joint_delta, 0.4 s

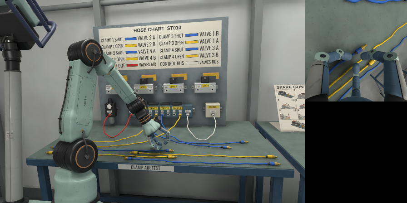R joints 28 1 130 -44 30 157, 294 -279 32, 3 -50 -87, -84 -48 25, 24, tips 0 -20 132, 18 10 133, -17 10 133. Torso joints 151. Base. Camera -706 -402 463, 97 16 -19, 15 -99 -4

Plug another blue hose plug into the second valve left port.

R504509499493495509501i500500500m500500500 B500500500
